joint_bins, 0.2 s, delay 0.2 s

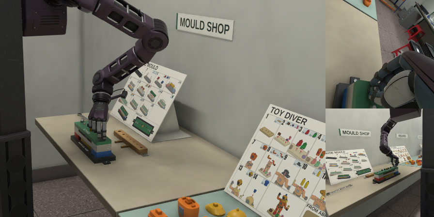R joints 65 22 -138 110 76 -71 -127, 196 -159 88, -1 0 -100, -71 -70 1, 7, tips 12 28 104, 20 48 105, 5 47 105, -8 34 55, -18 33 50. Torso joints 852. Base. Camera -674 -1326 594, 68 68 -27, 72 -70 4

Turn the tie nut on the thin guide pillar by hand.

122 153 146 123 145 145 147 0 128 127 128 128 127 127 128 128 128 127 128 127 128 128 127 128 128 128 128
